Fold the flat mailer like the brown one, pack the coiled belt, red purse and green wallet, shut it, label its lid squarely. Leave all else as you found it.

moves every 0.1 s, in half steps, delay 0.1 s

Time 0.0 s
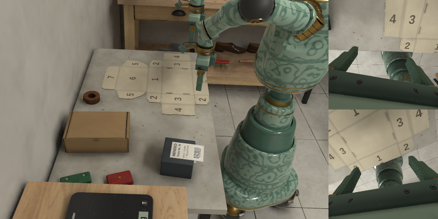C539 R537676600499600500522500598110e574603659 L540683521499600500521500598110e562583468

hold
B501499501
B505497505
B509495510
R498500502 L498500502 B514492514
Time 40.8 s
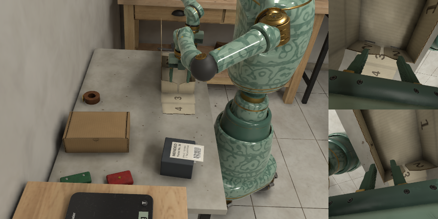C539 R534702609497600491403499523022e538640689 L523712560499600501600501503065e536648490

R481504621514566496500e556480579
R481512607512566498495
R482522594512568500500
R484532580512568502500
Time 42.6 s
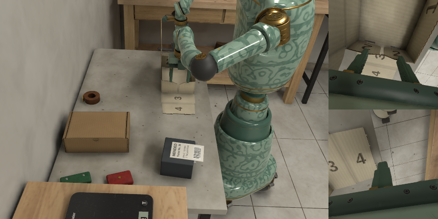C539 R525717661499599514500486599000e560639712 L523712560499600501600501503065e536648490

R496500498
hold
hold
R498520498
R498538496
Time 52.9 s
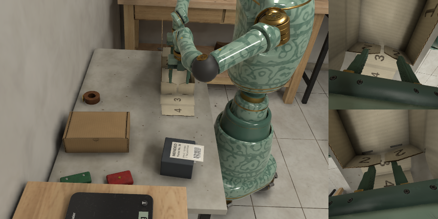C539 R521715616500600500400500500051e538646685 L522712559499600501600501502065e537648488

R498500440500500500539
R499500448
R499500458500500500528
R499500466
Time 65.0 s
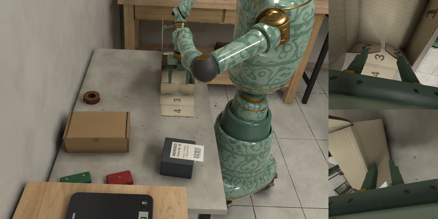C539 R525711618499580440500560580026e559644710 L522712558500600500600500502066e537648488

R499496466512498500500
R501502464522498499500
R499502472516500500500
hold
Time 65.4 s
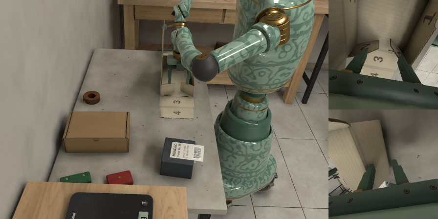C539 R524710615499587451501549587038e553642705 L522712557501600499600499501069e536647488

hold
R501504480498498500500
hold
R502504486
R500508494498500500500
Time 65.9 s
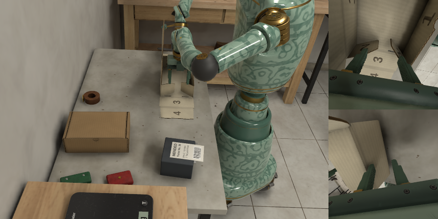C539 R524710615498587451501549587039e553642705 L522712557501600498600499501069e536647488

R500514500
R500518502
R500520502
R500522502
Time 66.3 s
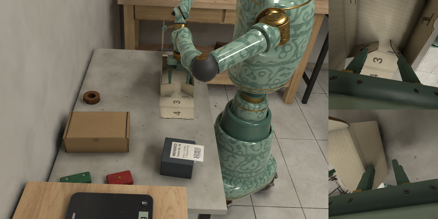C539 R524713617498587451501549587041e554644706 L522712558501600499600499502068e536648488

R500520504 L498522496
R500514504 L496520492
R498510502 L496520488
R498508502 L496520486
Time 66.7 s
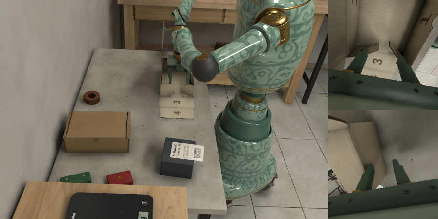C539 R524716618498587450501550587042e555645707 L522712558500600500600499502066e537648488

L496520486
hold
hold
hold
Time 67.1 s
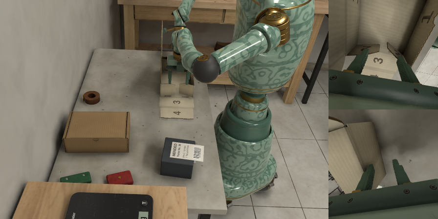C539 R524717619498587450501550587042e555645707 L521712557500600501600500502065e537648487

R500506512488502498500
R501508526476502499500
R501508532466500501500
R499504528458500501500
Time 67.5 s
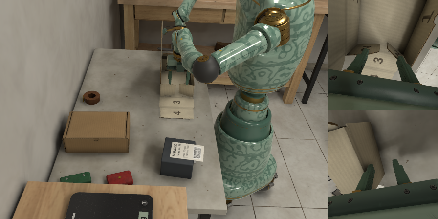C539 R525718622499580440501560580042e564648712 L521712557500600501600500502065e537648487

R497492520456500501500
R496478506462500503500
R498478480478500503500
R497484460
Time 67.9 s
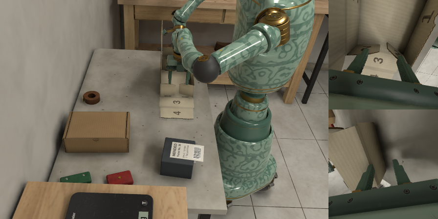C539 R525715626498559420501581559042e572652715 L521712557500600501600500502065e537648487

R497480452504500500500
R499478454512500500500e458476485
R499480454524498497500
R499486456530498497500
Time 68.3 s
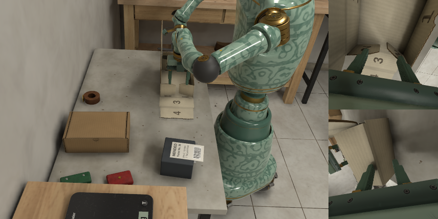C539 R525711616498563423501577563042e563647712 L521712557500600501600500502065e537648487

R497494474520500499500
hold
hold
R498500498500500500500
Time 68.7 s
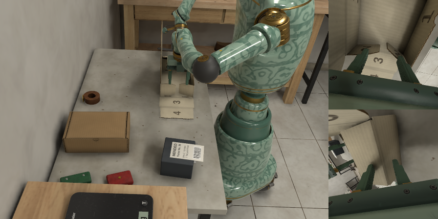C539 R525709612498572431501569572042e558644709 L521712557500600501600500502065e537648487

hold
hold
R498502492510500500503
R498502484522500499504
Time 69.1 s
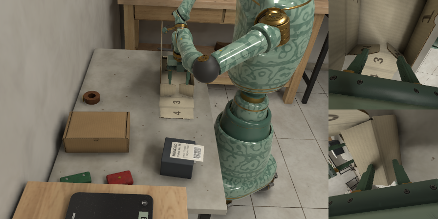C539 R525709611498573431501569573042e556644708 L521712557500600501600500502065e537648487

R497504480530500499500
R497506480536500499505
R495508480544502501500
R494512482548504507500
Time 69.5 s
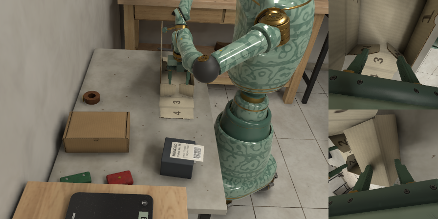C539 R524710607498587451501549587051e544637697 L521712557500600501600500502065e537648487

R488520490540508517500
R484528496531510525491
R482530502525508529500 L498522494
R480530507521508529483
